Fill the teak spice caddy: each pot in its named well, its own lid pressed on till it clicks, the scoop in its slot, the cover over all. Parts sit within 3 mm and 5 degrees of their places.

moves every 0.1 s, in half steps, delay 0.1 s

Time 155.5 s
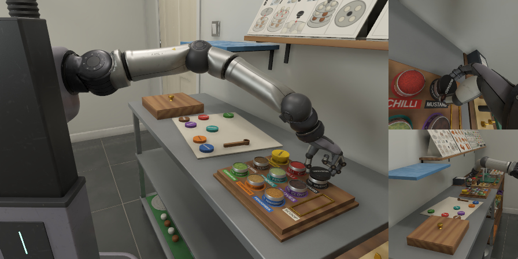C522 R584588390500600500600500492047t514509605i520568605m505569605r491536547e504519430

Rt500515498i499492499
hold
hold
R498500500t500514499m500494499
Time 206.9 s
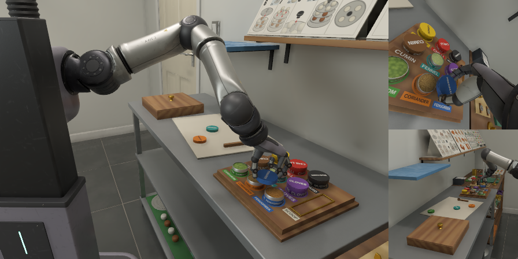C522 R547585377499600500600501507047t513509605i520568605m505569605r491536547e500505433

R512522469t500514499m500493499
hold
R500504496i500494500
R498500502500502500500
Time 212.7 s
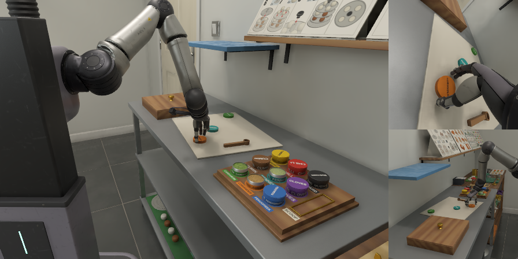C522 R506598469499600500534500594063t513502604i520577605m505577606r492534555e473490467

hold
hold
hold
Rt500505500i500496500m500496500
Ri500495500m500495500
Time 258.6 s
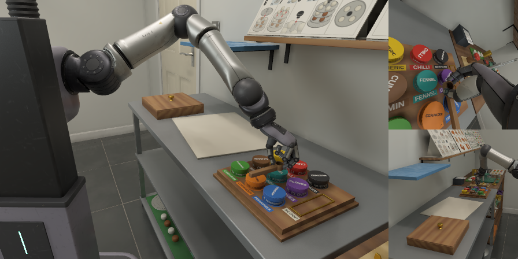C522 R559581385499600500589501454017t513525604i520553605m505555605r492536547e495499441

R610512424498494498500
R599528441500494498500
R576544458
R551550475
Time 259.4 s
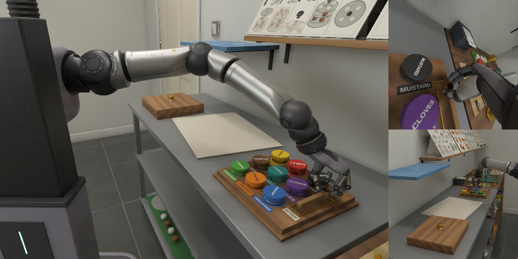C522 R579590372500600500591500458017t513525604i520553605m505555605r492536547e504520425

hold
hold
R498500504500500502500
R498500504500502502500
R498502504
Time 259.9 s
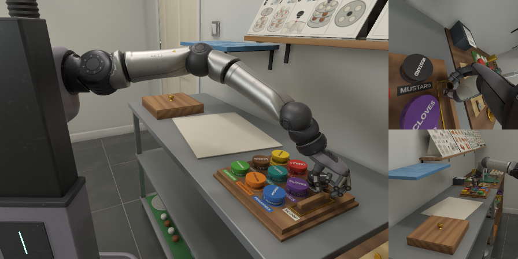C522 R579591372499600500591501458017t513525604i520553605m505555605r492536547e504520425

R498504502500502502500
R496508502
R498512502
R498512502
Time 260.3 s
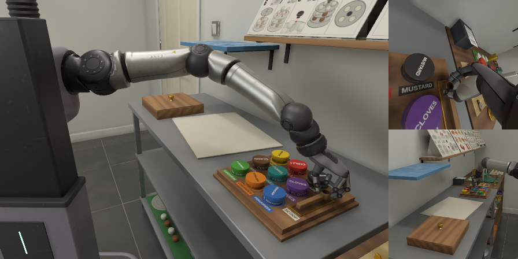C522 R579592373498600500590502457017t513525604i520553605m505555605r492536547e504521425

R498512502
hold
hold
hold
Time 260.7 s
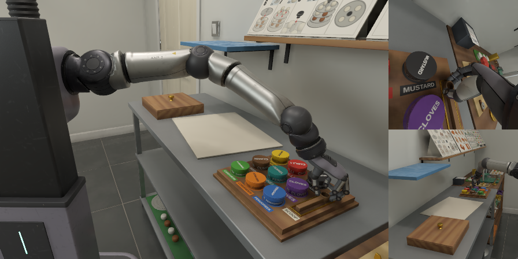C522 R579594373498600500590502457017t513525604i520553605m505555605r492536547e504522425

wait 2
R498498500t500504499i500498499m500498499
Rt500501500i500500501m500499500
Rt500498500i500502500m500502500
Rt500497500i500503500m500503500
Rt500496500i500504500m500504500
R498494502t500492500i500509500m500508500r500499502
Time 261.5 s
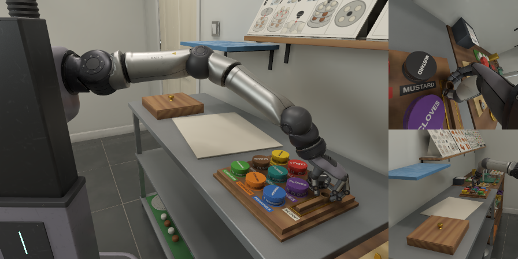C522 R579594372498600500590502457022t513522604i520556605m505557605r492536547e504522424

R498480502t500489500i500512500m500510500r500499504
R496462504m500509500r500498505
R495446512500496498500t500494500r500499505
R493438528500494498500r500499504
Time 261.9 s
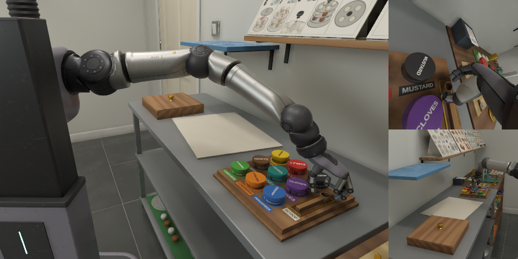C522 R579591373498600500590502457043t513512604i520567605m506567605r492534551e504520426

R489448557500488498500r500500503e488446539
R484462589500482498500e480434549
R478478617500476498500t500499500e473426557
R473486636500472498500e467424558
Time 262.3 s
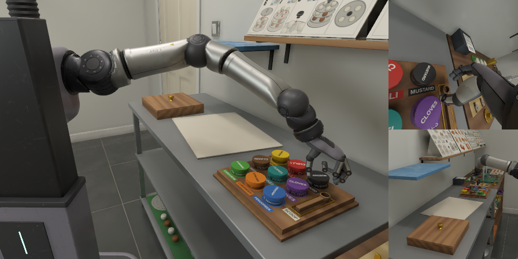C522 R578583382500600500593500463045t513511604i520568605m506569605r492534555e501510433

R469492646500470500500e463430556
R468494650500468500500e461436552
R464494650500468500500e458440548
R461494648500468500500e458446546
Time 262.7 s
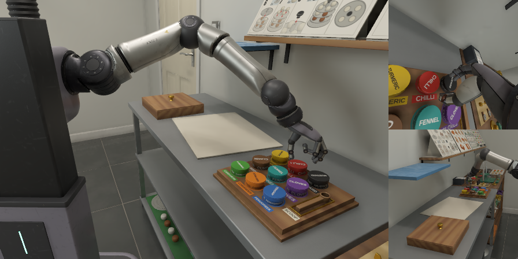C522 R574582404500600500598500478046t512510604i520568605m506569605r492534555e495499442

R457494648500468502500e458452542
R457494646500468502500e458458538
R455494646500468502500
R451494645500468500500
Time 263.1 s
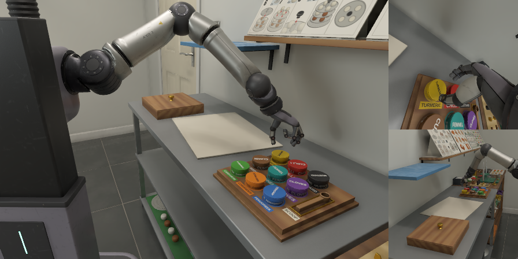C522 R568581427500600500600500496046t512510604i520568605m506569605r492534555e488492448

R449494643500468500500
R445494641500470500500
R443494641500470500500e460476534
R441494641502468500500
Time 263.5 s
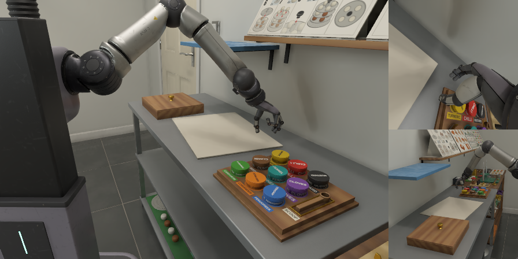C522 R560581450500600499599500513046t513510604i520568605m506569605r492534555e481487455

R439494639502468500500
R437494637502468500500
R433494636500468500500
R431494636500470500500
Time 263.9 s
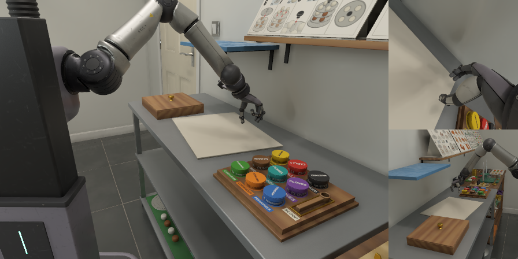C522 R551580472500600500596500529046t513510604i520568605m506569605r492534555e475484460

R429494634500470500500
R427494632500470500500
R423494632500468502500
R421494630500468502500
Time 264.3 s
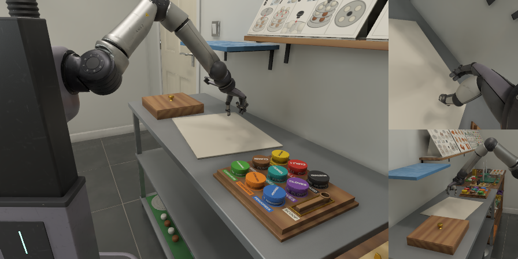C522 R540579493501600500589500545046t513510604i520568605m506569605r492534555e467484466

R418494628500468502500
R416494626500468500500
R414496625500468500500
R412494625502468500500
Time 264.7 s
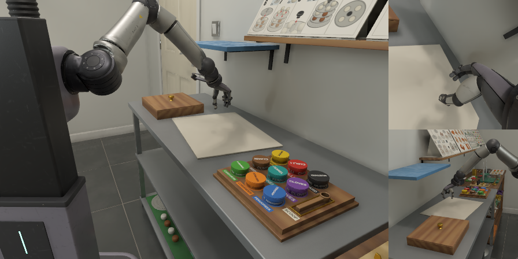C522 R528578513500600499580500560046t513510604i520568605m506569605r492534555e456488476

R410494623502470500500
R406494621502470500500e440532537
R404494619500468500500e442534533
R402494617500468500500
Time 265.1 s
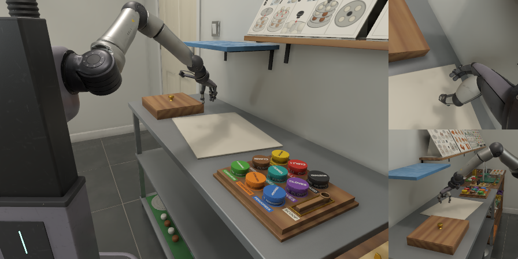C522 R514578533500600500569500572046t513510604i520568605m506569605r492534555e446493482

R402494613500468500500
R400494611500470502500
R398494611500468500500
R395494609500468500500
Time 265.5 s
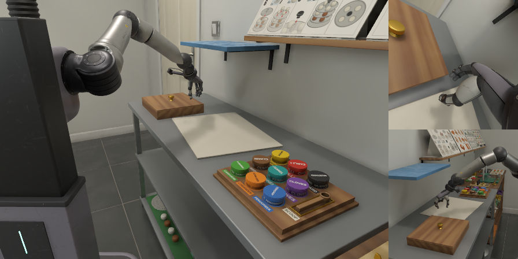C522 R499577551500600500556500583046t513510604i520568605m506569605r492534555e437500487

R393494608502468500500
R393496604502470500500
R399500595502472500500
R410506581500476500500
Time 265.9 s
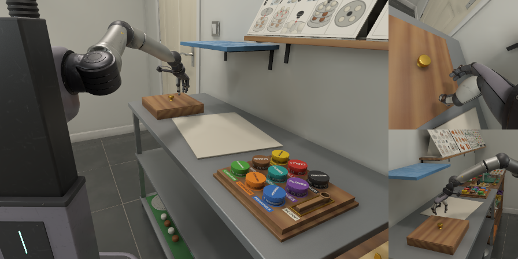C522 R482577569500600500541500591046t513510604i520568605m506569605r492534555e433509490

R433518559500482500500
R454528538500488500500
R475524519
R488514507502496502500
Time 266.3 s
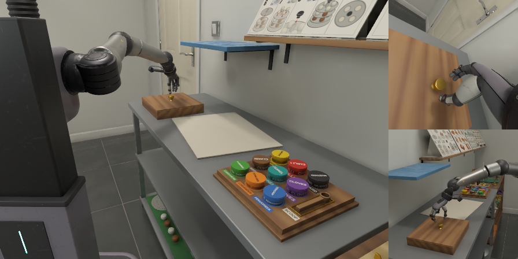C522 R472580578500600499532501595046t513510604i520568605m506569605r492534555e433516492

hold
hold
hold
hold
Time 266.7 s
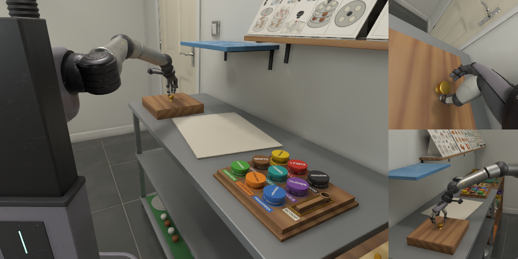C522 R471581579500600500530500595046t513510604i520568605m506569605r492534555e433517492

hold
hold
R500496496
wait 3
R498508494500500496500
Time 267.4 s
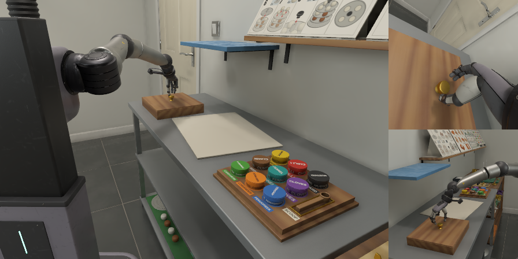C522 R471581579500600500530500595046t513510604i520568605m506569605r492534555e433516492

R498520492500500494500
R498530492500500492500e494506500
R498532494502500492500
R498528496502500492500
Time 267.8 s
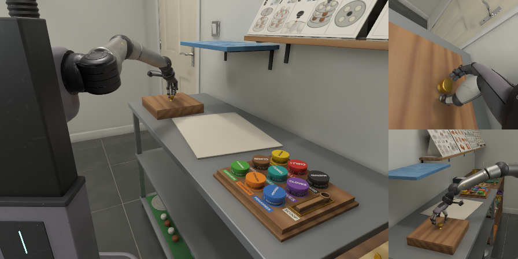C522 R471585578503600500530499595046t513510604i520568605m506569605r492534555e432517492

R498522498502500494500
hold
R498506498
hold
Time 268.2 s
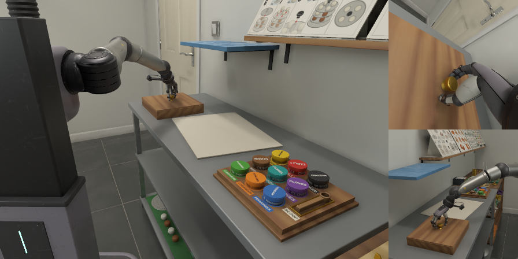C522 R471588578506600501530498595046t513510604i520568605m506569605r492534555e432519493

hold
R498498498
hold
Rt500505500i500496500m500496500
Rt500513500i500488500m500488500
Ri500488500
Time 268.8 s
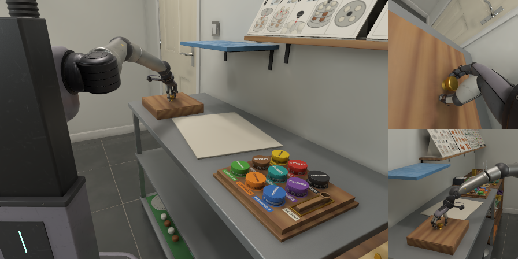C522 R471588578506600501530498595038t513514604i520564605m506565605r492534555e432519493

Rt500511500i500489500m500488500
Rt500499500i500499500m500499500
Rt501504499i499498499m500499499r500500499
Rt501510497i499495498m499497498r500500497
Rt502516495i499492498m499494497
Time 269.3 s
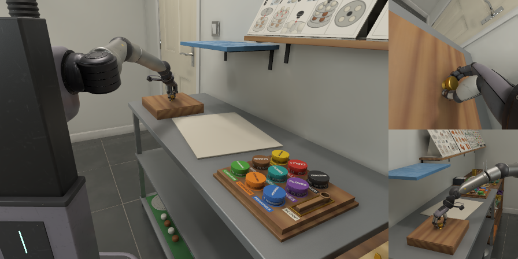C522 R471588578506600501530498595022t513523604i520557605m506556605r492534555e432519493

Rt501514495i499492498m500494498
Rt501515495i499490497m500493498r500500498
R498490498i499489498r500500498
R498474498i499489497r500500498
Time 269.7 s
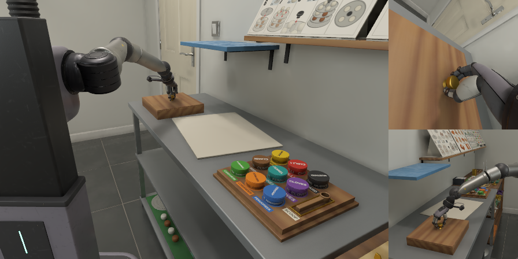C522 R471589578506600500530498595014t513527603i520555604m505552603r492534551e432519493

R502456492t501511497i499491498m500496499r500500498
R509444478t501509498i499493498m500498500r500500498
R518444455r500501498
R532450426t502512496i498492498m500497499
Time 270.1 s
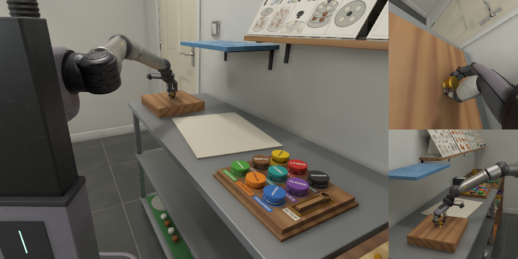C522 R472584576506600501530498595015t512526603i520555605m505552604r492534549e430513492

R543462402t502515495i498491497m500496498r500501499
R552474383500500498500t502517494i498490497m500495498r500501499e540388454
R554482373e565388445
R554484371t502517494i499489497m500494498e587394434
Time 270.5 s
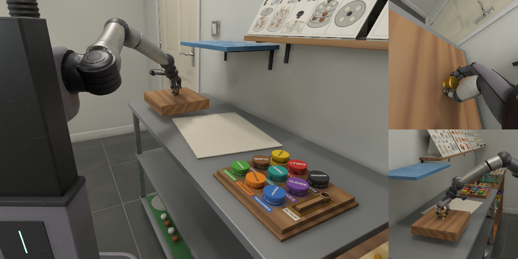C522 R480578562506600501531497595014t513526603i520554605m505552604r492535548e435496485

R552484371r500501499e604404421
R550484371e600418417
R550486371e574436424
R550486371e541452440
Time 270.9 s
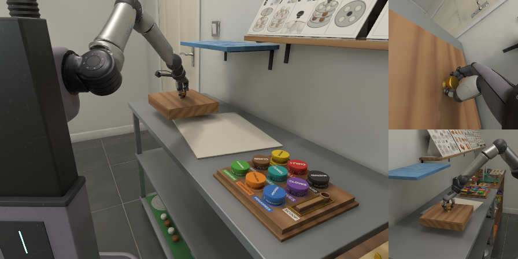C522 R489577542506600501531497595014t512526603i520554605m505551604r492536547e451482473

R552486371
R554484373
R556484373
R556486371
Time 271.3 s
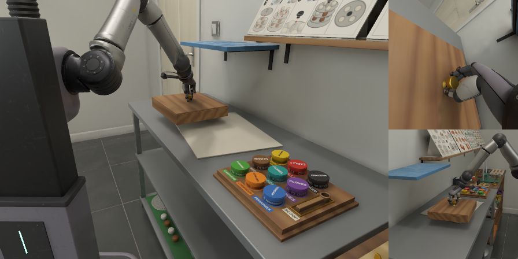C522 R498575522506600501530497595014t512526603i521554605m505551604r492536547e454476465

R556486371
R554486371
R554486373e526488463
R554486373e517496481
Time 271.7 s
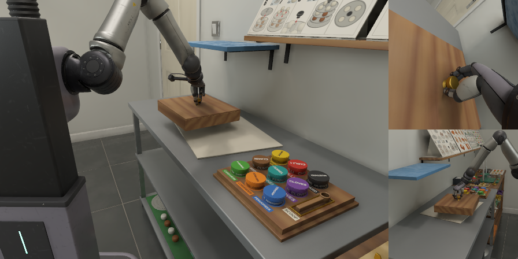C522 R507574502506600501530497595014t512526603i521554605m505551604r492536547e459472457

R556486373e512506501
R556484375e520508497
R556484375e531510488
R556484375500500500500e538516492
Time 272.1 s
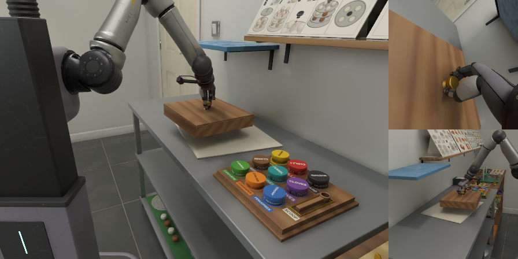C522 R516572483506600501530497595014t512526603i521554605m505551604r492536547e462473456

R556484373e545520488
R556484373
R554486373e557526481
R556488373e561534481
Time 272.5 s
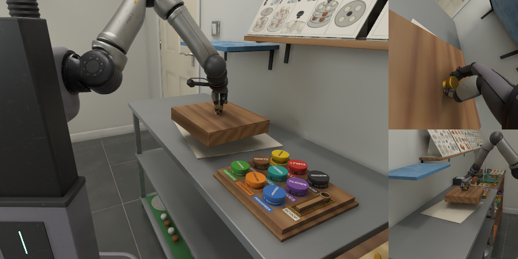C522 R526570463506600501530497595014t512526603i521554605m505551604r492536547e469476453

R556490373
R556492373
R556494373t504517495i497489497e572544460
R554494373e574554460
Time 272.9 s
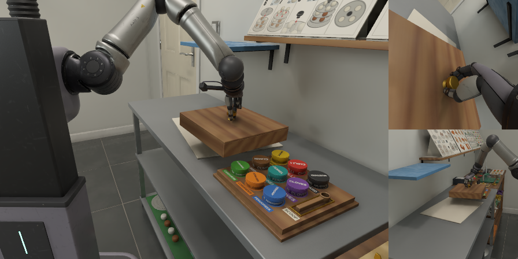C522 R535569443506600501530497595014t512526603i520554605m505551604r492536547e480481448

R556496373e574560458
R556496375e574572456
R556496375
R556496375t500518493e567584441
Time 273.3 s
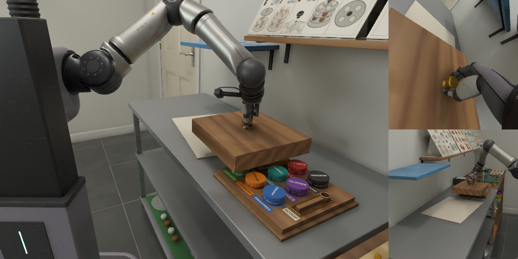C522 R544569423506600501530497595014t515526604i519555605m505551604r492536547e491491441

R554494375e563590431
R554496377e558604427
R550498383e552616423
R541504404e540614430
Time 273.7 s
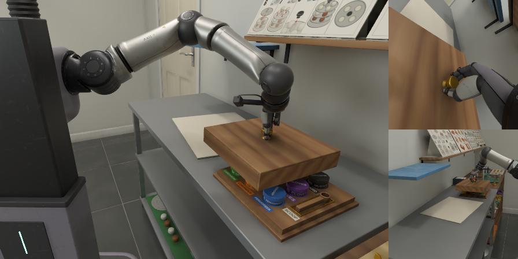C522 R554569403506600501531497595014t514526604i519555605m505551604r492536547e501507430

R530508426e527598439
R516506457t500517494m500495498e514566459
Re507536478
hold
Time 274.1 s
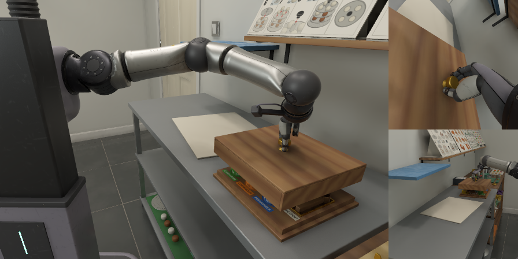C522 R559571391506600501530497595014t514526604i519554605m505551604r492536547e504519423

hold
hold
hold
hold
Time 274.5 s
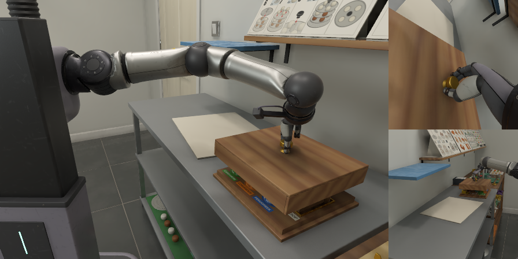C522 R559571391506600501530497595014t513526604i519554605m505551604r492536547e504520422

hold
R496494504
R494494506
hold
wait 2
